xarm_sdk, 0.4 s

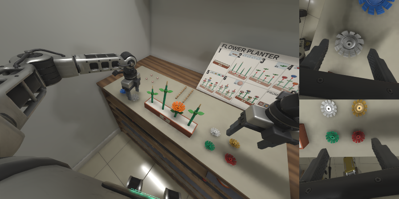R 321 -250 141, 0 0 -100, -23 -97 0, 79. L 508 225 49, 0 0 -100, 98 -20 0, 72. Base. Camera 117 20 468, 65 17 -74, 26 -97 0
right.set_servo_cartesian([320.7, -250.1, 141.3, -179.8, -0.2, -13.2])
right.set_gripper_position(609)
left.set_servo_cartesian([508.0, 224.6, 49.1, -179.8, 0.1, 78.3])
left.set_gripper_position(559)
base.move(0.0, 0.0, 0.0)

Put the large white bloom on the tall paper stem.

right.set_servo_cartesian([320.6, -250.1, 141.3, -179.8, -0.2, -13.2])
left.set_servo_cartesian([508.0, 224.1, 42.5, -179.9, 0.2, 78.4])
